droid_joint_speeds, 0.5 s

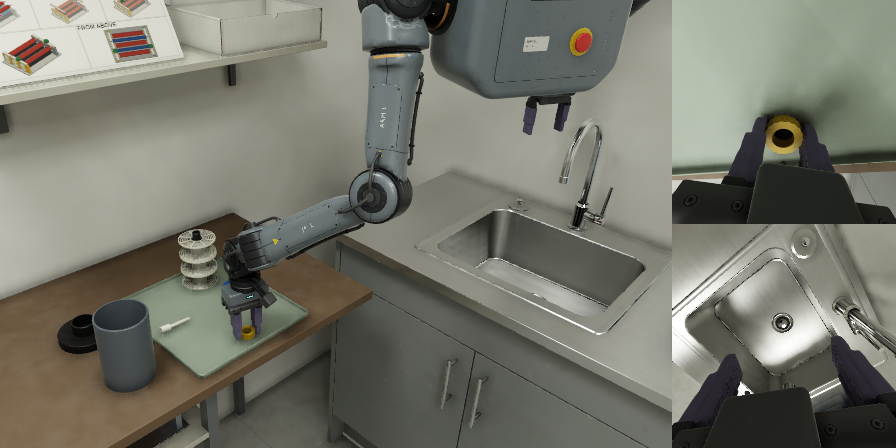R joints -45 120 9 129 -46 -6 141, 314 -380 371, 0 0 -100, 0 -100 0, 94. L joints -19 3 45 73 -31 -58 -6, 153 498 21, 0 0 -100, 17 -98 0, 36. Torso joints 761. Base. Camera -923 739 888, 81 -34 -47, -37 -93 4

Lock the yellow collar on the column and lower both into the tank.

[0.00, 0.00, 0.00, 0.00, 0.00, 0.00, 0.00, 0.00, 0.37, -0.15, 0.28, 0.42, 0.00, -0.69, 0.47, 0.73, 0.000, 0.000, 0.000, 0.000]
